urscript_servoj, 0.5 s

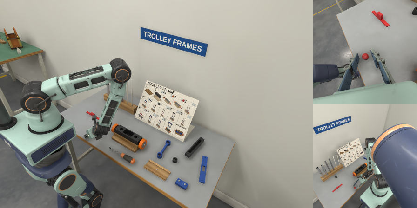R joints 34 73 1 131 -81 -41 -37, 283 60 28, 18 67 -72, 97 -26 0, 46. Torso joints 435. Base. Camera -261 -759 974, 69 41 -60, 55 -83 6
servoj([0.5885, 1.2792, 0.0188, 2.2932, -1.4099, -0.7168, -0.6407])
rq_move(170)
set_torso([0.435])
set_base([0.000, 0.000, 0.0000])

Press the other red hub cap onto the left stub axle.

servoj([0.5884, 1.2857, 0.0188, 2.2885, -1.4069, -0.7163, -0.6427])
rq_move(235)
